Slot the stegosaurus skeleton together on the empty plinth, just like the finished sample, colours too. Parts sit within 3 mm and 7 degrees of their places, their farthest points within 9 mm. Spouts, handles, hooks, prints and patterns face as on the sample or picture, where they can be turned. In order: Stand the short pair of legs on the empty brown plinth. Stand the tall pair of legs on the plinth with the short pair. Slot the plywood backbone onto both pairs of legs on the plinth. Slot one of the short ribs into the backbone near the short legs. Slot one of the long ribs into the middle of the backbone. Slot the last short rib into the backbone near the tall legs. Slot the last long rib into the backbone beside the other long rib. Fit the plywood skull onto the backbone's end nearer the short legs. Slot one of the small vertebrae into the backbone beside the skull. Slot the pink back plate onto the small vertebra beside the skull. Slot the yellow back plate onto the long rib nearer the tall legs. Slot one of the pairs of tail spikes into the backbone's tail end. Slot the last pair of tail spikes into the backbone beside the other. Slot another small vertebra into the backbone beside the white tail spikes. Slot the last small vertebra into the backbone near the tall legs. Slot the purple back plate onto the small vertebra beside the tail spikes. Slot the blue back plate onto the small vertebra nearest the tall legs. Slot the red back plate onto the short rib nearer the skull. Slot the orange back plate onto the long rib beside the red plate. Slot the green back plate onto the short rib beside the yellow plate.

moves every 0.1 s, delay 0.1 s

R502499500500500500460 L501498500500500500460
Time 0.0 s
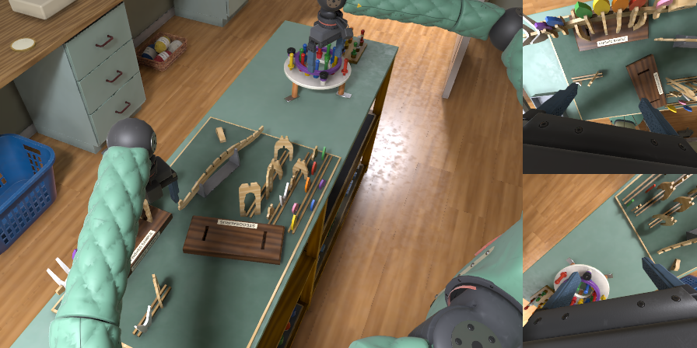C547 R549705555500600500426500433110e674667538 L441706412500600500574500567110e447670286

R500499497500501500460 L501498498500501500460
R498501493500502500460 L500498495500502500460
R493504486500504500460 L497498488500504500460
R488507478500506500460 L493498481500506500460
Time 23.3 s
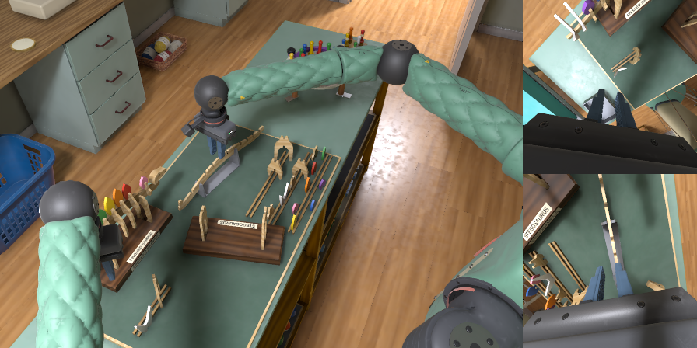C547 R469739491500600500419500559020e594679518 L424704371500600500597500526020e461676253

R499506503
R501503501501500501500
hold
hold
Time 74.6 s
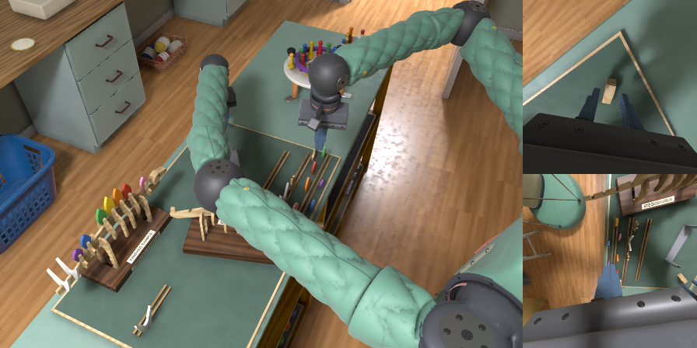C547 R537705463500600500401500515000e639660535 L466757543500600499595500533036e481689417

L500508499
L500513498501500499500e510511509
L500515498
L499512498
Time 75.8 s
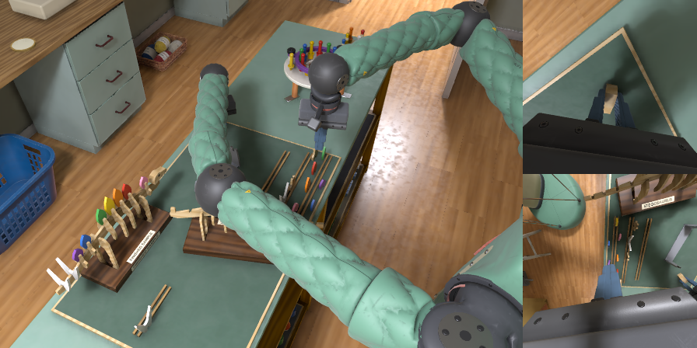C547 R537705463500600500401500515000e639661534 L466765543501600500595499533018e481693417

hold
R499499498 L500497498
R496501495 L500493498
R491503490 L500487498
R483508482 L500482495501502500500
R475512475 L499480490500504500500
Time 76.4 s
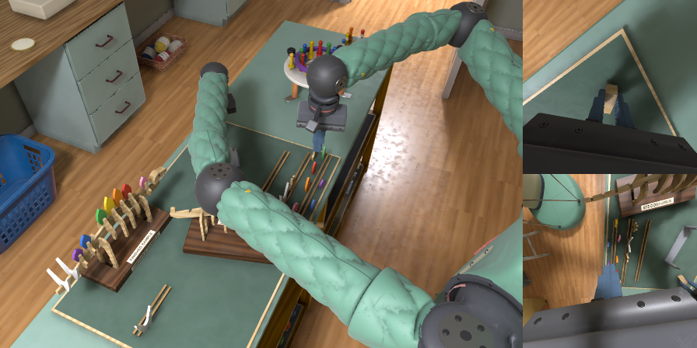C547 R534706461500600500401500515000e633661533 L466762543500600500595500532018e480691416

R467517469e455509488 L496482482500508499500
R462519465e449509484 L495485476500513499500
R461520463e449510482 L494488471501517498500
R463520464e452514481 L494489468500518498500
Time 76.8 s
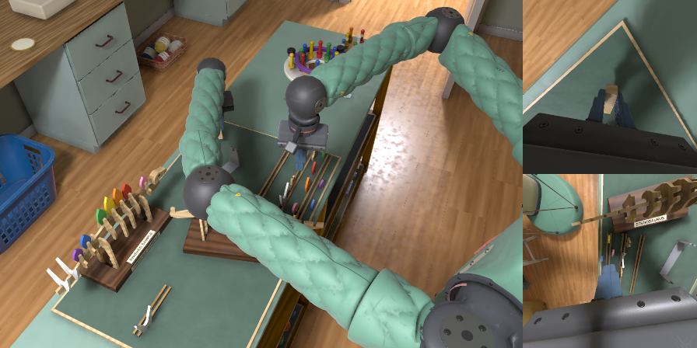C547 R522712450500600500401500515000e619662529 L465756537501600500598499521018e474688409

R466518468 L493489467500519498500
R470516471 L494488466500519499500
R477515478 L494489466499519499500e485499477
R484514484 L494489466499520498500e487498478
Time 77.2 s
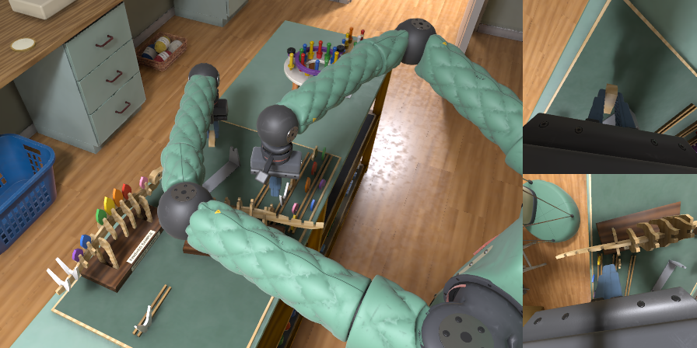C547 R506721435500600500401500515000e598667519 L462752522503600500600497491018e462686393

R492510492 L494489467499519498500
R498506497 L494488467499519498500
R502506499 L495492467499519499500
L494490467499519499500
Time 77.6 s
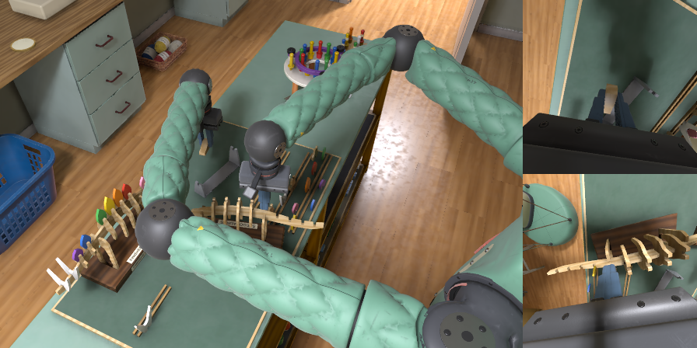C547 R503726432500600500401500515000e595668518 L459748510505600499594494468018e457684384

L494489467499519499500
L494489467499519498500e491497480
L494489467499519498500
L494488466499520499500
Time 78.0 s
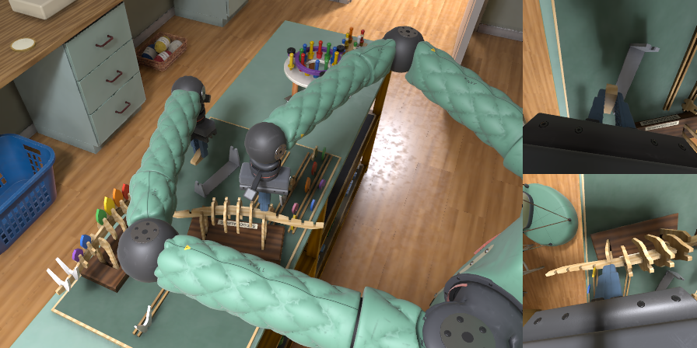C547 R503726432500600500401500515000e595669518 L456745496506600496582493443018e451683371

L494488466498520499500
L494489467498519499500
L494489466498519499500
L493489466499519500500
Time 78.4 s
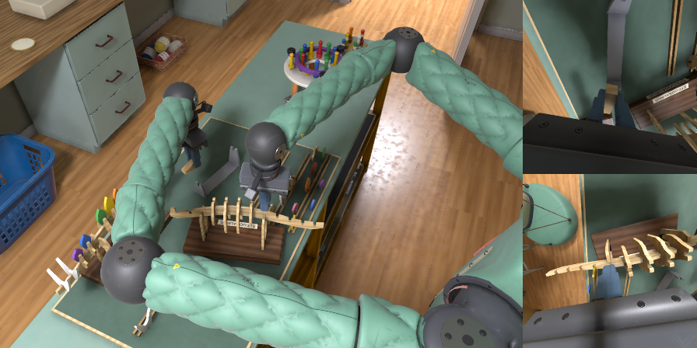C547 R503726432500600500401500515000e595669518 L453740480506599492560490420018e446680356

L494489467499519500500e495496480
L494489467498519499500
L494488467498519499500
L493489467498519499500
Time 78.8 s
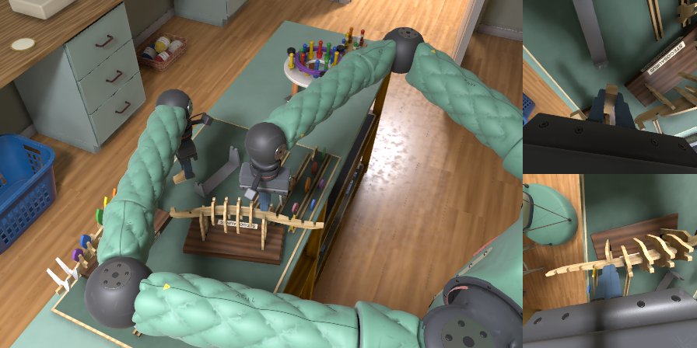C547 R503726432500600500401500515000e595670518 L450737468505599489539489409018e444678347

L493489467498519500500
L493489467498519500500
L494489469499518500500e498495480
L495490472499516500500
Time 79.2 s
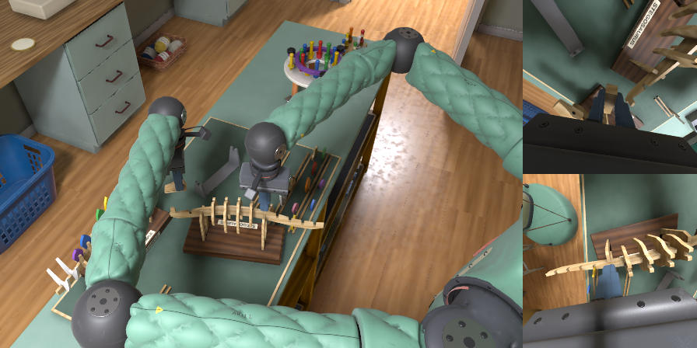C547 R503726432500600500401500515000e595670518 L446732453501599486509486401018e443676332

L496491475499514500500
L496493480498512500500
L497498485499509500500
L498502490499506500500
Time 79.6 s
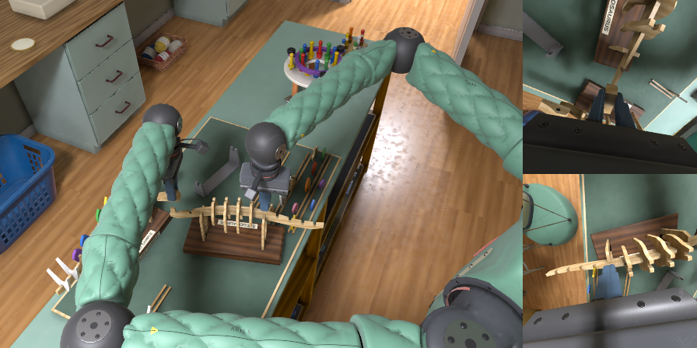C547 R503726432500600500401500515000e595670518 L444730444499599485491485402018e442675326

L500505494500503500500
L502505498
L502503500
R502498500
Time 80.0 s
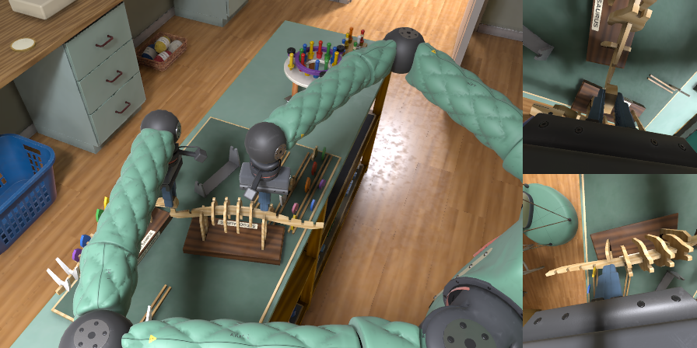C547 R503726432500600500401500515000e595670518 L444732441498599484486484402018e442676323

hold
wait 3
L502499500
L503499501
hold
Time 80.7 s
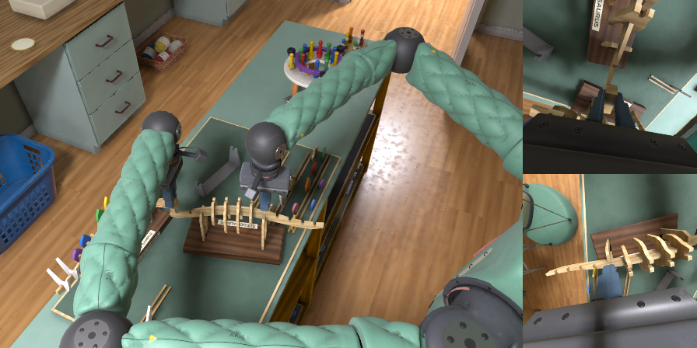C547 R503726432500600500401500515000e595670518 L444733441498599484486484402018e442676323

hold
hold
R501502500 L501499500
R501506500 L500501501499501500500
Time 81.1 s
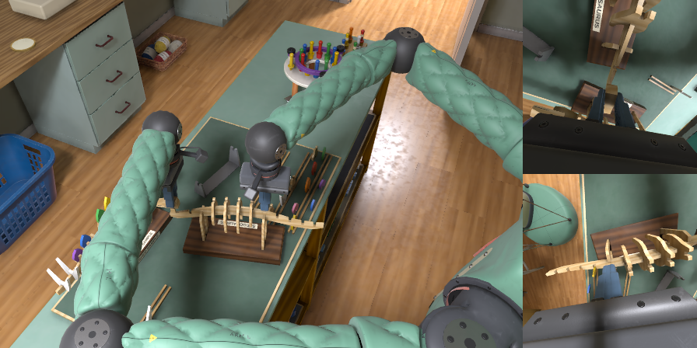C547 R503726432500600500401500515000e595670518 L444733442498599484486484402018e442676324

R501507500 L500503501
R501505500 L501503500
R501503500 L502501499
R501502499 L502499498
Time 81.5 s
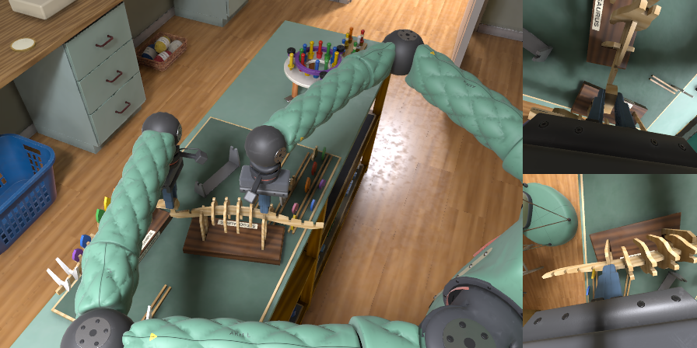C547 R503729432500600500401500515000e595671518 L443734442498599483485483403018e442677324

L501499498
L501499498501500500500
L501500499504500499500
L501500499507500499500
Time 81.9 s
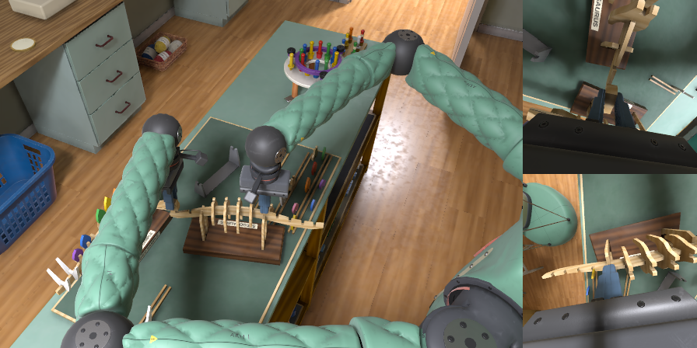C547 R503729432500600500401500515000e595671518 L444735441498599486485486402018e442678322

L501501499509500499500
L501502500510500499500
L501505500507500499500
L501507500504500499500
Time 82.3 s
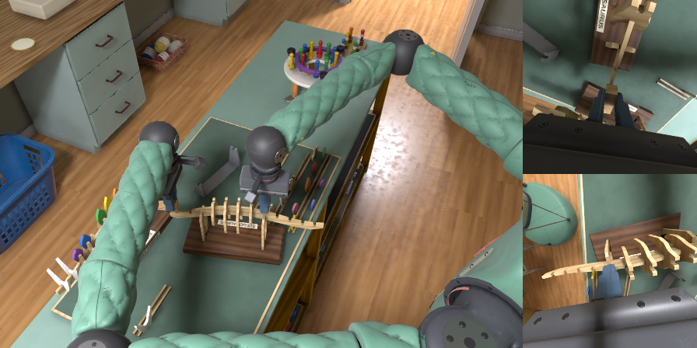C547 R503729432500600500401500515000e595671518 L443735441500600498485498401018e442680316

L501510501
L502508501
L502505500
L502503500501500500500
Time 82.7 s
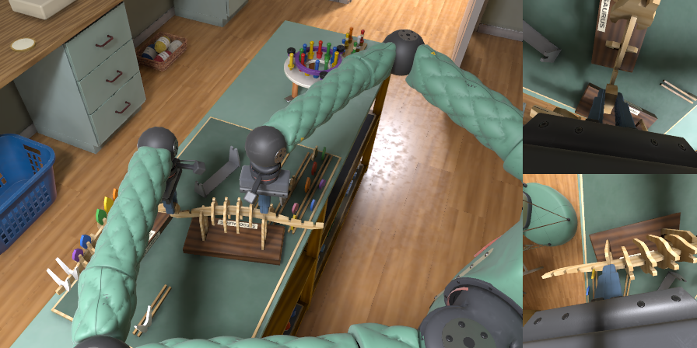C547 R503729432500600500401500515000e595671518 L443738441500600499485499401018e442681315

hold
hold
L501501500
L501500500499500500518e499500506
Re498502499 L501499500e500498506
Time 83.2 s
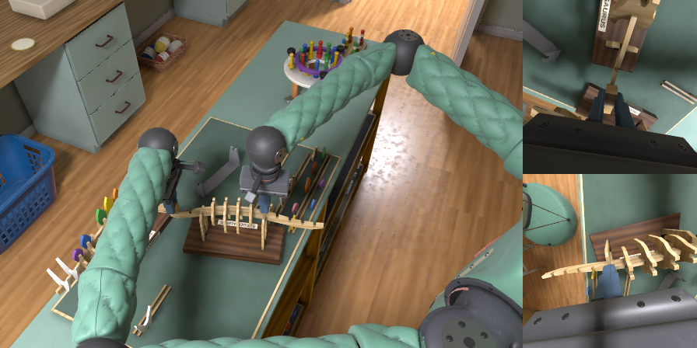C547 R503729432500600500401500515000e595671518 L443738441500600500485500401018e442681315

L502499500500500501500
hold
R502501500 L501496500
R502497500 L501493500
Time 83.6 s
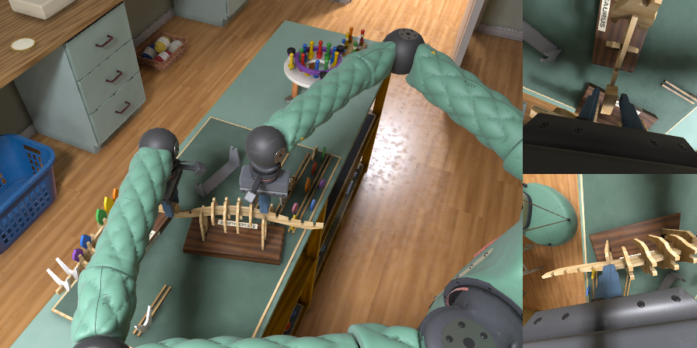C547 R503729432500600500401500515000e595670518 L443738441500600500485500401036e442680315

R504492501 L502487500
R510486507 L503478500
R519483515 L505472500500499500500
R530482525 L508469501500497501500
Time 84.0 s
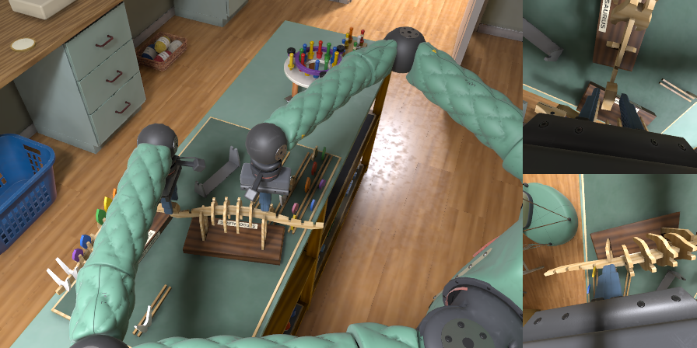C547 R504727433500600500401500515000e597669519 L443734441500600500485500401036e442679315

R537482533 L511471503500495501484
R542481537 L514475504500493501500
R542481537 L516479504500492501500e500492511
R542481536 L519484504500490501500e500492512
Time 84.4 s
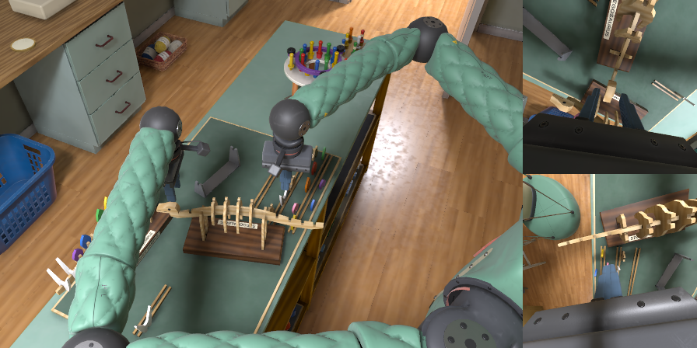C547 R520719448499600500401499515000e620666530 L448722442499600500493500400024e442674317

R542481536 L522488505500488502500
R542482536 L526494506500486502500
R541482536 L529497507500484502500
R538484533e548498508 L531501508499484502500
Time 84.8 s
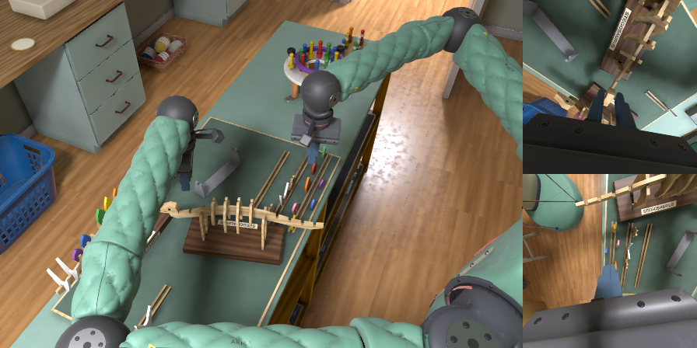C547 R535712461499600500401499515000e637665535 L456718444496600500508500400020e442672319

R534485529e542497505 L532504508499483502500
R528487523 L534507508499482503500
R522490519 L535509508499481503500
R515494513 L535511508499482502500e502500528
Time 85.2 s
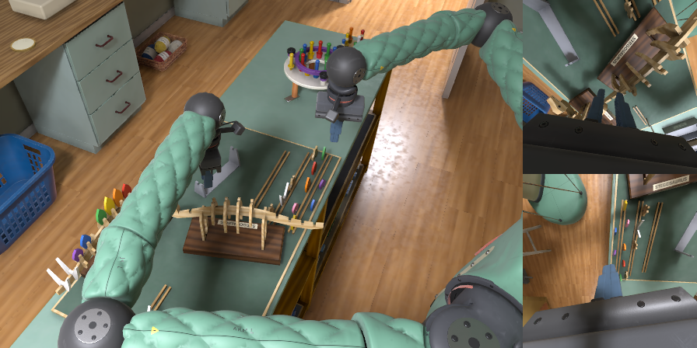C547 R549706474499600500401499515000e659663538 L470720448493600497536500407020e443671329

R510495508 L535512508499481502500e502501528
L536510507499481502500
R502498500 L536510507499481502500
L535512507498482502500
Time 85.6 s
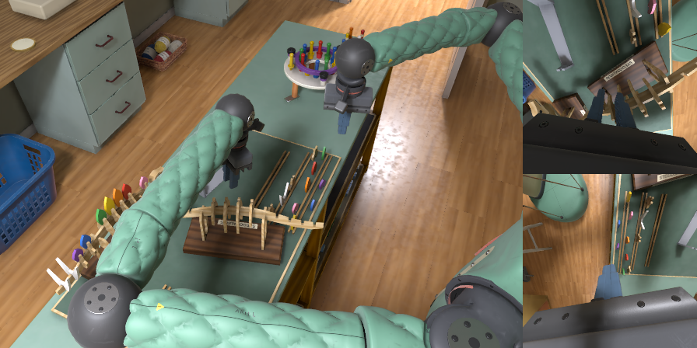C547 R553705478500600500401500515000e662663538 L485725452491599493560500420020e444671339

L533513507498482502500
L531515507498483501500
L529518506499485501500e506508529
L525521504499487501500
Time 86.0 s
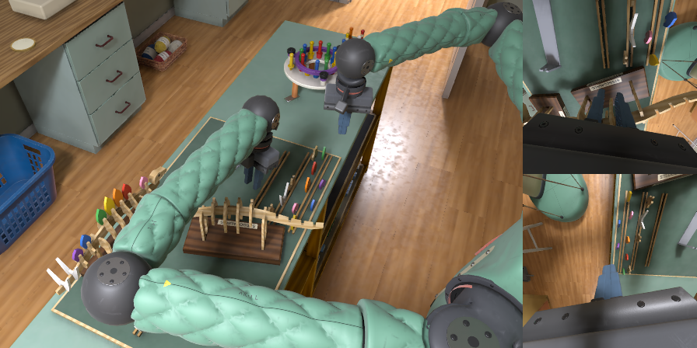C547 R553705478500600500401500515000e662663538 L496731455491599489576500435020e445673348

L522523503499489501500
L516525502499492500500
L512526502499494500500
L507524501500496500500
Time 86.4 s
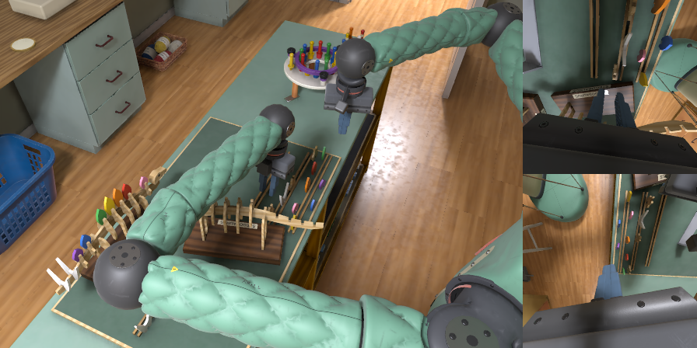C547 R553705478500600500401500515000e662663538 L506742457492599485586500449020e447679357

L505522500500497500500
L503515499e502508507
L501510499
hold
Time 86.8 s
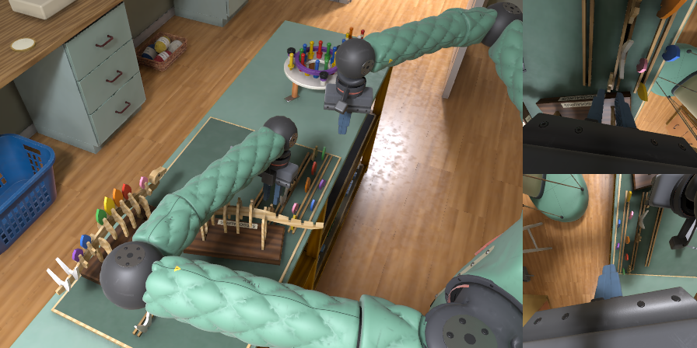C547 R553705478500600500401500515000e662663538 L508750457492598484588499452020e447682359

hold
hold
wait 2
R499498498 L500499499
hold
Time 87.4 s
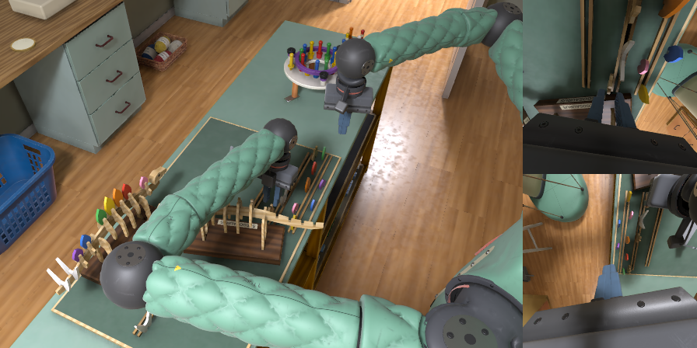C547 R553705478500600500401500515000e662663538 L507751457492598484588500452020e447682359

R500499498 L500499498
hold
hold
L500503500
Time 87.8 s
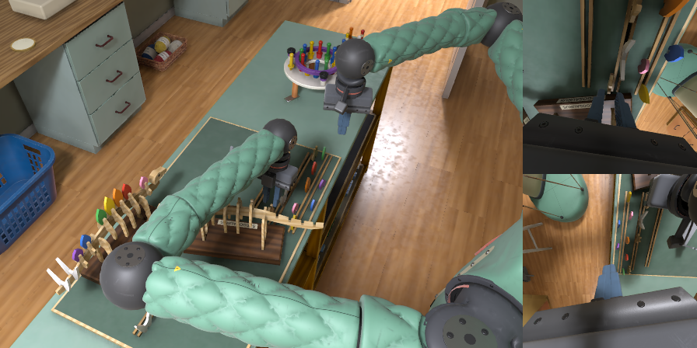C547 R553705478500600500401500515000e662663538 L507752457492598485588500452020e447682358

L500508500
L500514499500499501500
L500515499
L500513499
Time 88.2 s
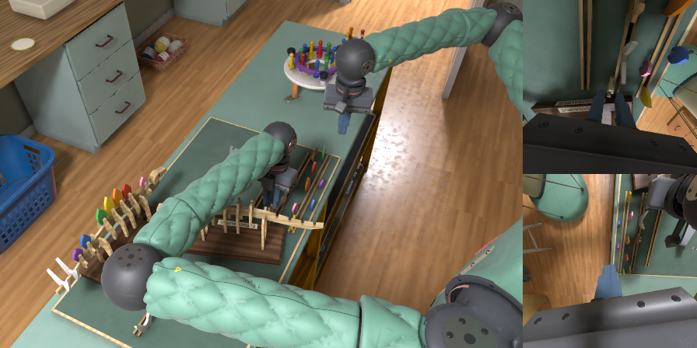C547 R553705478500600500401500515000e662663538 L507755457492598484588500452020e447684359

L500507499
R500498498 L501503499
hold
hold
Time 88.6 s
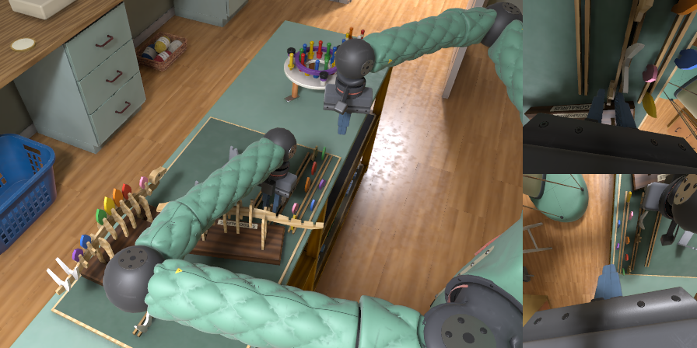C547 R553705478500600500401500515000e662663538 L507759457491598484588500453020e447686359

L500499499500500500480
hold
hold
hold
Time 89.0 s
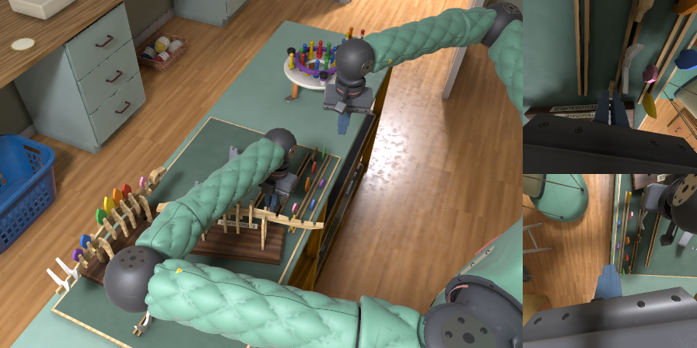C547 R552705477500600500401500515000e662663538 L507759457491598484588500453005e447686359

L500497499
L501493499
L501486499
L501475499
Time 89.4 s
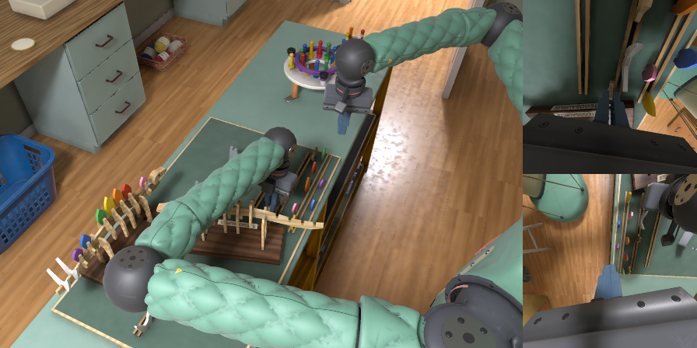C547 R552705477500600500401500515000e662663538 L507757457491598484588500453005e447685359

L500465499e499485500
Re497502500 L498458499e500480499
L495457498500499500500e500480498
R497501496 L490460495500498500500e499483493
